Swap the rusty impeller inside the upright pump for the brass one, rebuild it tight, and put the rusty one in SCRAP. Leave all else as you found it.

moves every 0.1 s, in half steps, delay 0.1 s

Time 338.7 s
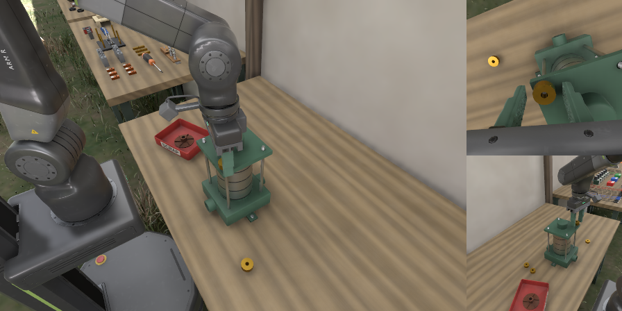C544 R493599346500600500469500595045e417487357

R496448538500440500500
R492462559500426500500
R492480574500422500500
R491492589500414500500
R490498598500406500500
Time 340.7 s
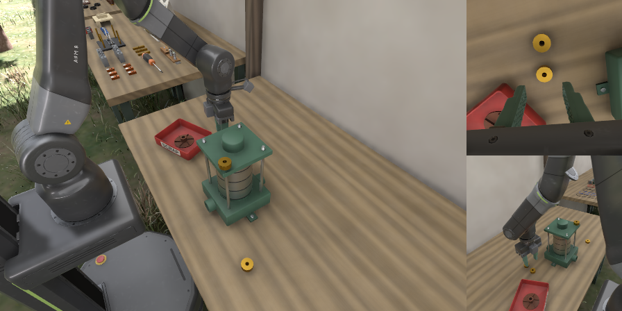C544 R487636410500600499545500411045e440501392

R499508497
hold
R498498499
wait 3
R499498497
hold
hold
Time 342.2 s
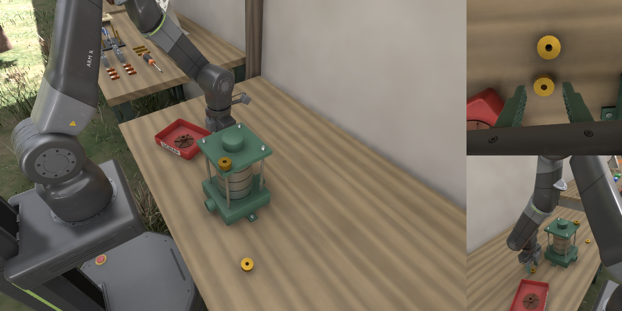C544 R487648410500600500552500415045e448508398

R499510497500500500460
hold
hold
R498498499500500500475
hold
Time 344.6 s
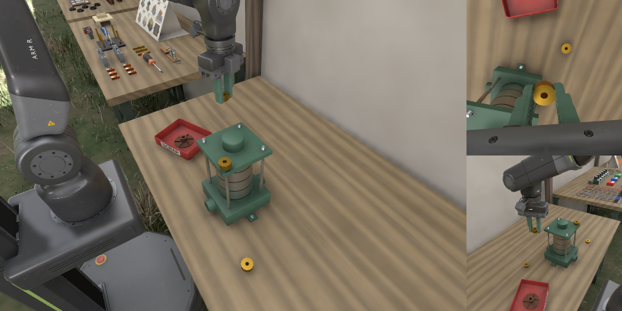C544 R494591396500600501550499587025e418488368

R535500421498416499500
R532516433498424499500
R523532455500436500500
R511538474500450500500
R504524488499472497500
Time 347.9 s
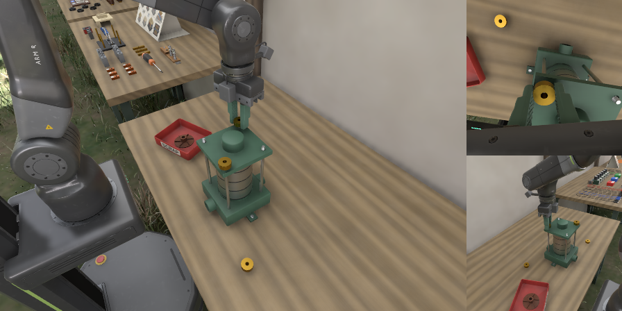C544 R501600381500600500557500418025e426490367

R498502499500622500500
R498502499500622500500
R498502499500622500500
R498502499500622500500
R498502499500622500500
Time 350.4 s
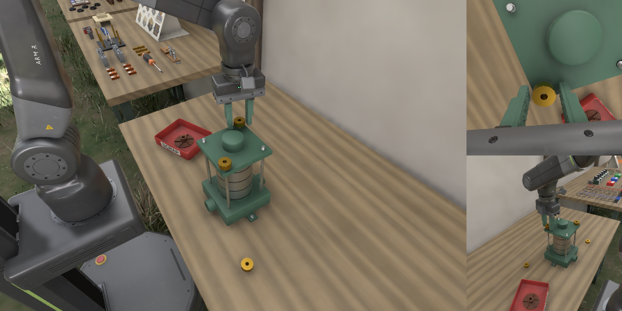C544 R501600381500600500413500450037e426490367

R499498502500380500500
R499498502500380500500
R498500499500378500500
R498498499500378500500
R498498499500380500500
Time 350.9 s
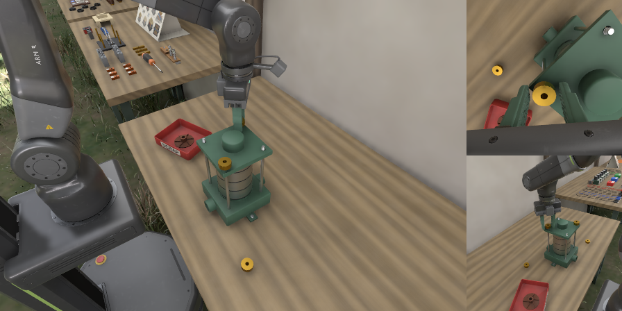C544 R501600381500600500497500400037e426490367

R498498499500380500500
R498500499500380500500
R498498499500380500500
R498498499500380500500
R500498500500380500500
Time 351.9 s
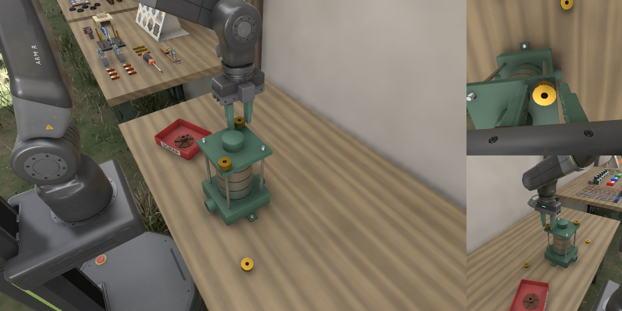C544 R501600381500600500581500559037e426490367

R498498499501380498500
R498498499500380500500
R500500500500388500463
R500500500500430500500
R498498499500474500500
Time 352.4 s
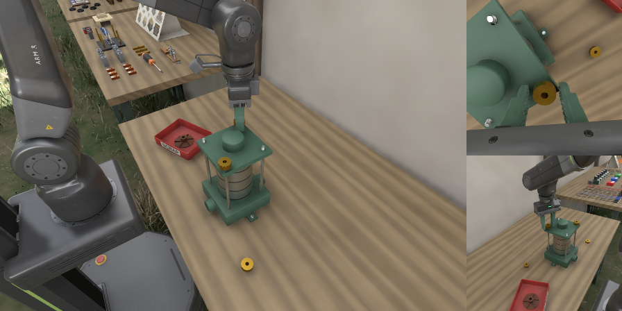C544 R501600381500600500486500599037e426490367

hold
hold
hold
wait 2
R498500499500550500500
R498500499500600500500
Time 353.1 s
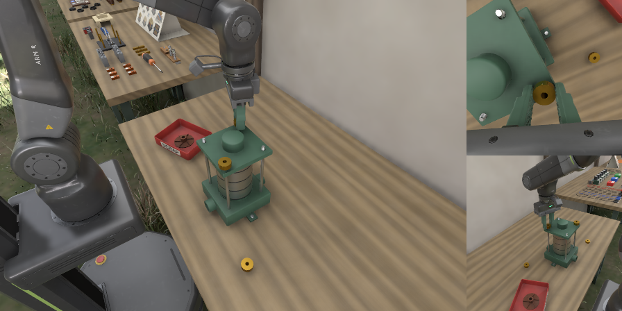C544 R501600381500600500484500599026e426490367

R498500499500618500500
R498500499500620500500
R498500499500620500500
R498500499500620500500
R498500499500620500500
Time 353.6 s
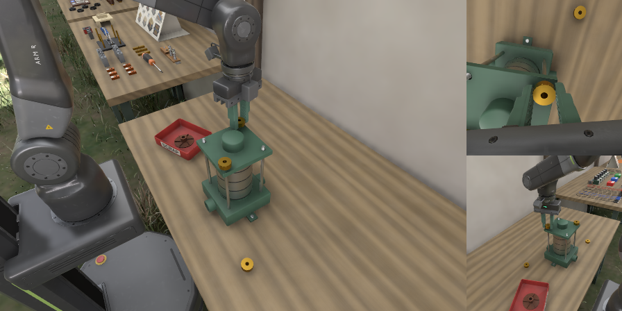C544 R501600381500600500583500556026e426489367

R498500499500620500500
R498500499500620500500
R498500499500622500500
R498500499500622500500
R498500499500620500500
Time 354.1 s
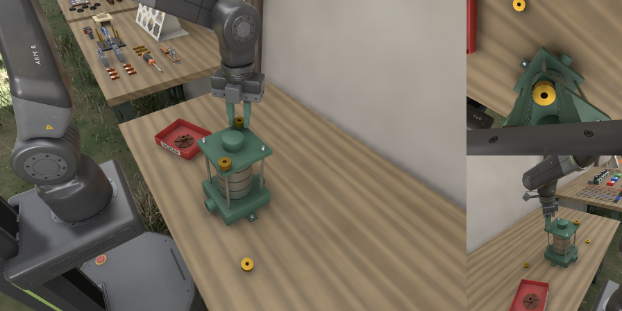C544 R501600381500600500586500449026e426489367

R498500499500620500500
R498500499500620500500
R498500499500620500500
R498500499500620500500
R498500499500620500500
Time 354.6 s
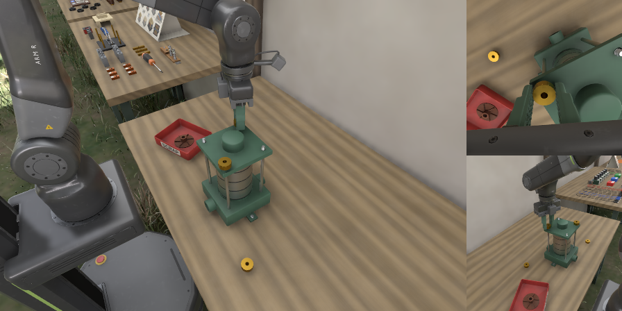C544 R501600381500600500503500400026e426489367

R498500499500620500500
R498500499500620500500
R498500499500620500500
R498500499500622500500
R498500499500622500500
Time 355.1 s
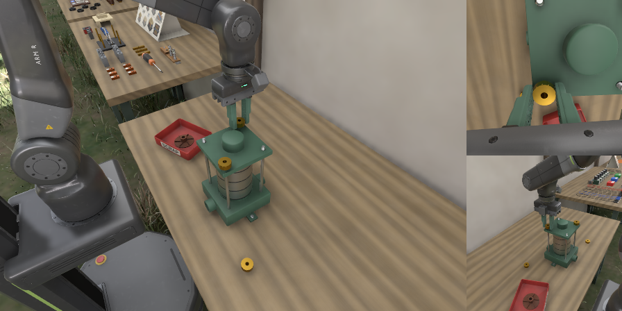C544 R501600381500600500407500463026e426490367

R498500499500620500500
R498500499500620500500
R498500499500620500500
R498500499500612500510
R498500499500570500500
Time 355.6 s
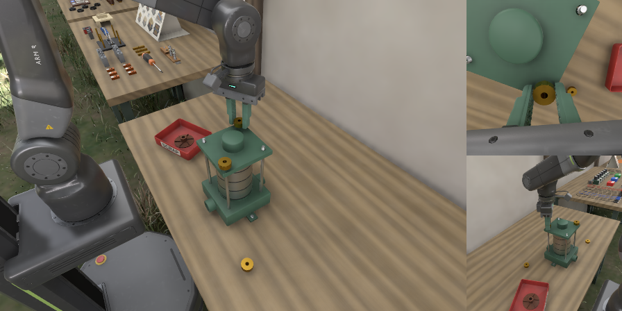C544 R501600381500600500420500560026e426490367

R498500499500526500500
hold
hold
hold
R500498500500450500500
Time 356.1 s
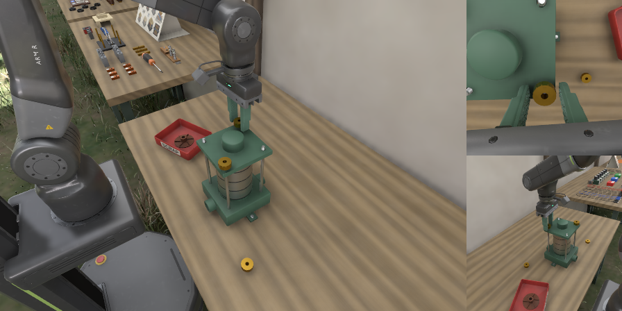C544 R501600381500600500442500582036e426490367

R498498499500400500500
R498498499500382500500
R497498501501380498500
R499500502500380500500
R498500499500380500500
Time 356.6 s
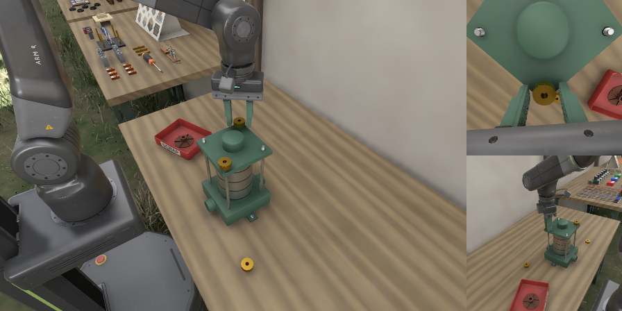C544 R501600381500600500400500493036e426490367

R498500499500380500500
R498498499500380500500
R498498499500380500500
R498498499500380500500
R498500499500380500500
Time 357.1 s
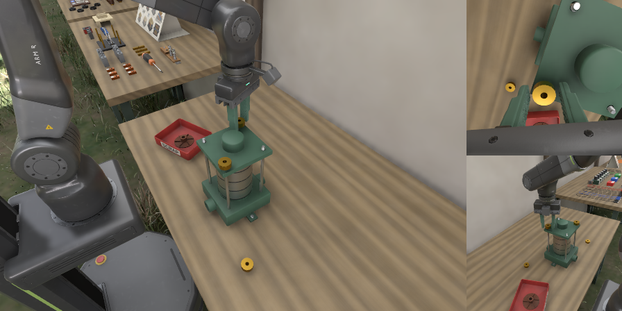C544 R501600381500600500453500412036e426489367

R498500499500380500500
R498500499500380500500
R498498499500380500500
R499498502500380500500
R499498502500380500500
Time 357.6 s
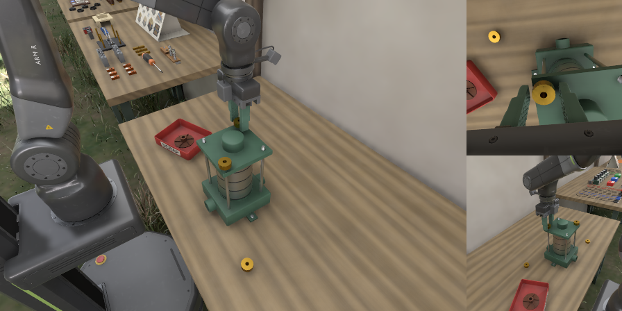C544 R501600381500600500568500426036e426490367

R498500499500378500500
R498500499500378500500
R498498499500380500500
R500498500501380498500
R500498500501380498500
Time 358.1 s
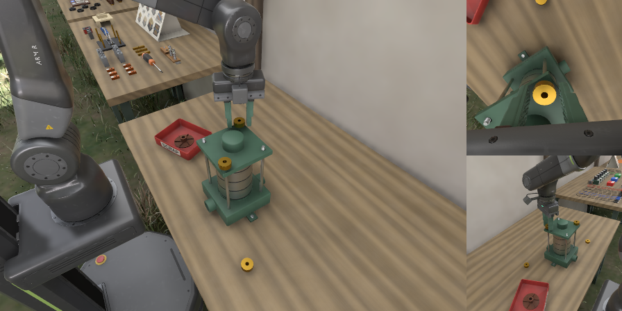C544 R501600381500600500596500530036e426490367

R498500499498380499500
R498500499498380499500
R497500501500380500500
R498498499502380501500
R498498499500388500463
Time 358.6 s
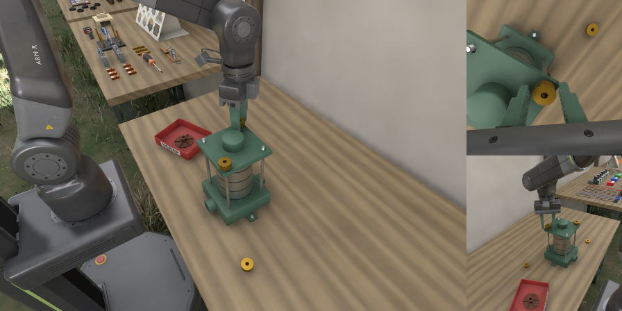C544 R501600381500600500526500597036e426490367

R498498499500430500500
R497500501500474500500
hold
hold
hold
hold
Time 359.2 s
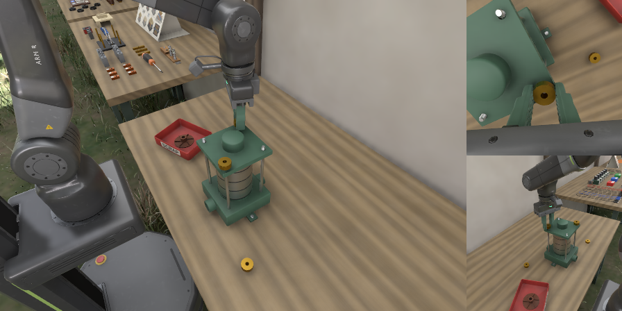C544 R501600381500600500484500599026e426490367

hold
R498500499500550500500
R498500499500600500500
R498500499500618500500
R498500499500620500500
R498500499500620500500
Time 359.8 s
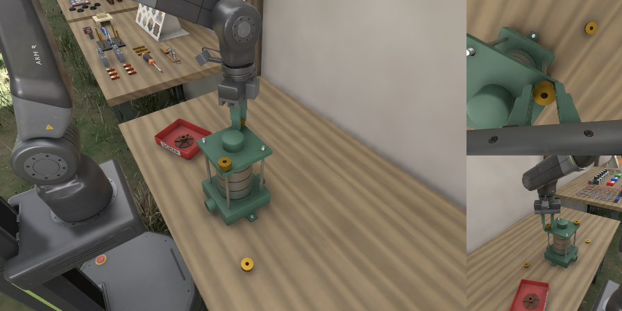C544 R501600381500600500550500586026e426490367

R498500499500620500500
R498500499500620500500
R498500499500622500500
R498500499500622500500
R498500499500620500500
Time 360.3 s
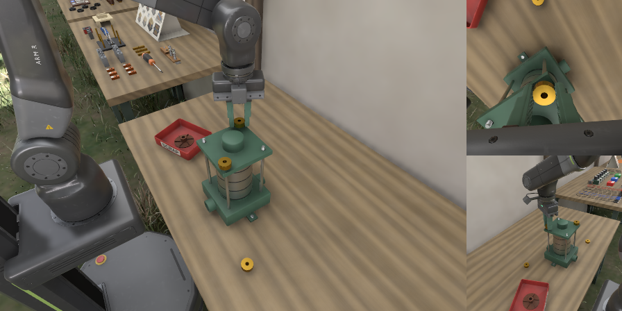C544 R501600381500600500598500481026e426490367

R498500499500620500500
R498500499500620500500
R498500499500620500500
R498500499500620500500
R498500499500620500500
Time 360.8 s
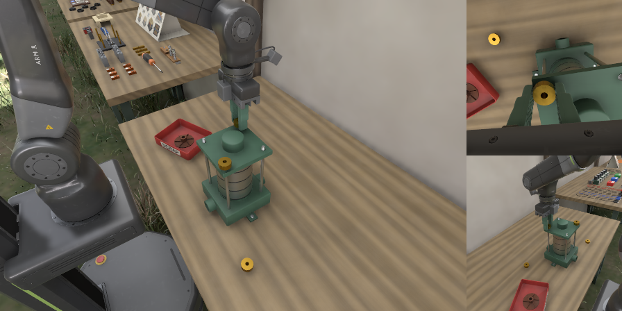C544 R501600381500600500526500403026e426490367

R498500499500620500500
R498500499500620500500
R498500499500620500500
R498500499500620500500
R498500499500622500500
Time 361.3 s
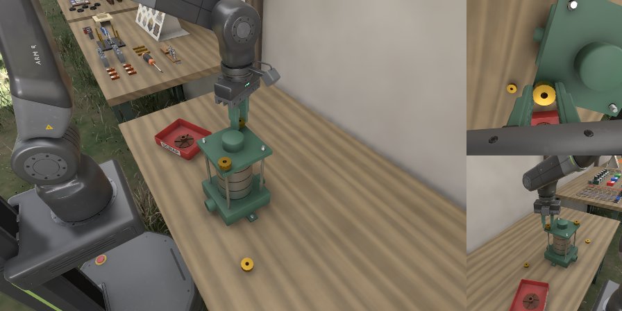C544 R501600381500600500424500435026e426490367

R498500499500622500500
R498500499500620500500
R498500499500620500500
R498500499500620500500
R498500499500620500500
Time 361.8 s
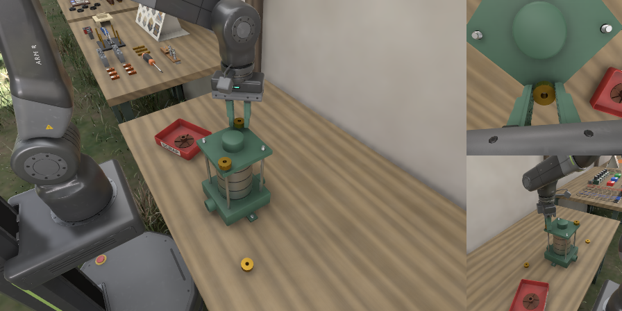C544 R501600381500600500408500540026e426490367

R498500499500612500511
R498500499500570500500
R498500499500526500500
hold
hold
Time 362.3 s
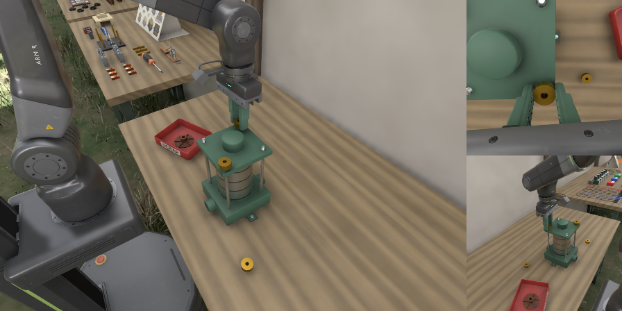C544 R501600381500600500442500582034e426490367

hold
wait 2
R500498500500450500500
R500498500500400500500
R498500499500382500500
R497500501502380501500
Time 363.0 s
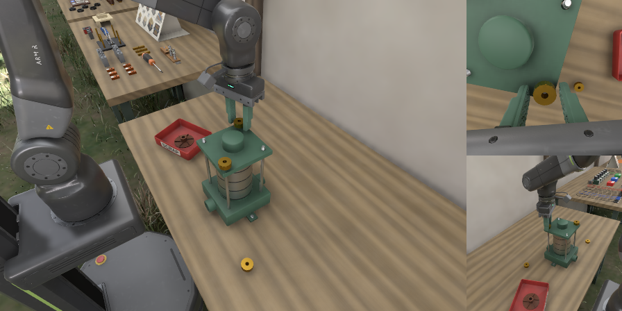C544 R501600381500600499411500546037e426490367

R497498501502380501500
R498498499500380500500
R498500499500380500500
R498500499500380500500
R500498500500380500500
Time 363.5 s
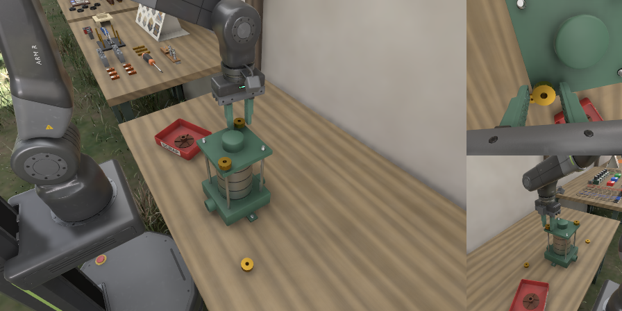C544 R501601381500600500413500450037e426490367

R498498499500380500500
R498500499500380500500
R498500499500380500500
R498498499500380500500
R497498501500380500500
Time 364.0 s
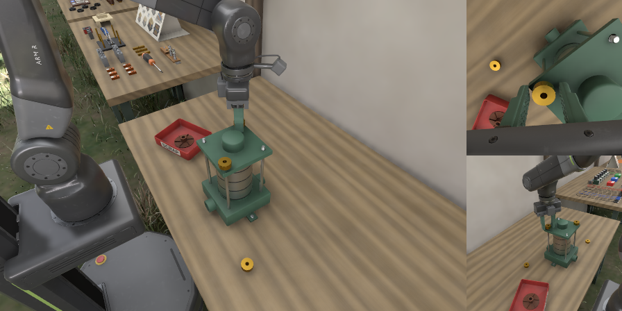C544 R501601381500600500518500402037e426490367

R497498501500380500500
R500500500500380500500
R500500500500380500500
R498500499500380500500
R498498499500380500500
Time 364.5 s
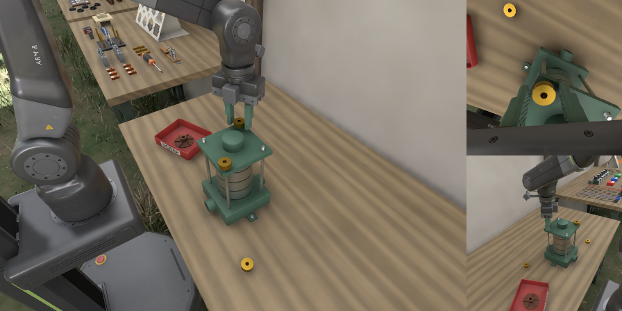C544 R501601381500600500596500474037e426490367

R498498499500380500500
R498498499500380500500
R498500499500380500500
R500500500500380500500
R499500502500378500500
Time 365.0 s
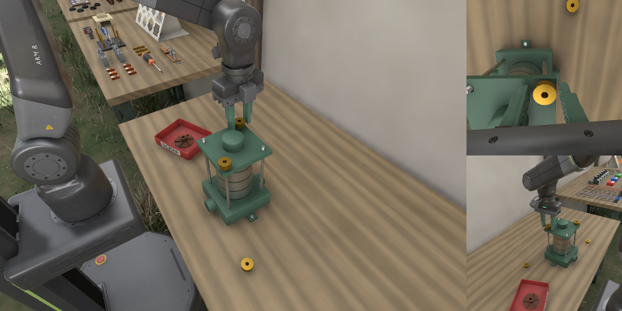C544 R501601381500600500566500575037e426490367

R497498501501378498500
R498498499501388498463
R498498499500430500500
hold
R498500499500496500500
